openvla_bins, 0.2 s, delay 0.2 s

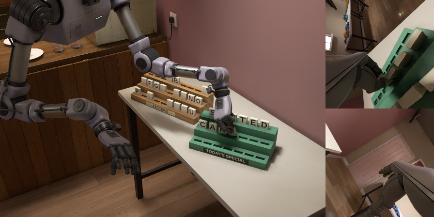R -123 197 1134, 13 99 -11, 67 -17 -72, 96, tips 15 -12 123, 26 105 124, 5 106 125, -16 106 122, -40 102 103. L 282 82 1494, 57 74 35, 49 -65 58, 7, tips 15 -36 125, 21 -58 126, 5 -58 125, -12 -42 56, -28 -39 51. Base. Camera 965, -4 -85 -52

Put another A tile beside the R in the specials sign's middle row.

128 128 128 128 128 128 255 128 128 128 128 128 128 128 128 128 128 128 128 128 128 128 133 130 132 119 115 145 0 128 128 128 128 128 128 128 128 128 128 128 128 128 128 128 128 128 128
